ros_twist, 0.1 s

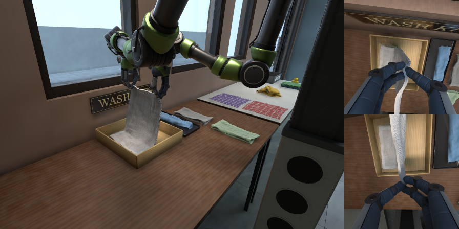R 451 -30 281, 5 8 -100, -1 -100 -8, 0, tips 0 -2 143, 12 12 144, -12 5 146. L 650 -34 281, 5 0 -100, -2 -100 0, 0, tips 0 15 143, 12 -1 145, -12 1 144. Base. Camera -100 554 546, 57 -71 -41, -77 -64 4

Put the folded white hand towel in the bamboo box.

right_twist: {linear: {x: -0.008, y: -0.010, z: -0.006}, angular: {x: -0.07, y: 0.05, z: 0.00}}
right_gripper: {position: 0.000}
right_thumb: {thumb_x: 0.000, thumb_y: 0.000, thumb_z: 0.000}
right_index: {index_x: 0.000, index_y: 0.000, index_z: 0.000}
right_middle: {middle_x: 0.000, middle_y: 0.000, middle_z: 0.000}
left_twist: {linear: {x: 0.000, y: 0.000, z: -0.010}, angular: {x: 0.00, y: 0.00, z: 0.00}}
left_gripper: {position: 0.000}
left_thumb: {thumb_x: 0.000, thumb_y: 0.000, thumb_z: 0.000}
left_index: {index_x: 0.000, index_y: 0.000, index_z: 0.000}
left_middle: {middle_x: 0.000, middle_y: 0.000, middle_z: 0.000}
cmd_vel: {linear: {x: 0.000, y: 0.000}, angular: {z: 0.00}}
